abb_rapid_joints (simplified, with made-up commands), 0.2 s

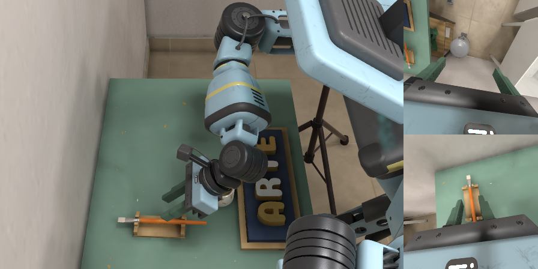R joints 134 -2 -104 95 -125 83 104, 562 84 77, 70 -3 -72, -3 -100 1, 36. L joints 35 123 19 94 125 -105 14, 395 478 330, 0 0 -100, 0 100 0, 110. Torso joints 298. Base. Camera 525 749 1016, -3 -68 -73, -100 2 2
T_ROB_R: MoveAbsJ [134.0,-2.1,-104.3,94.6,-125.0,83.4,104.2], v10, fine, tool0;
T_ROB_R: g_MoveTo 35.6;
T_ROB_L: MoveAbsJ [35.2,122.7,19.5,94.2,125.5,-105.1,14.4], v10, fine, tool0;
T_ROB_L: g_MoveTo 110.0;
Set_torso [297.9];
Set_base [0.0,0.0,0.0];

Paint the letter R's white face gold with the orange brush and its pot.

T_ROB_R: MoveAbsJ [133.3,-3.7,-104.8,92.7,-125.6,84.5,105.9], v40, fine, tool0;
Set_base [-0.2,0.2,0.0];
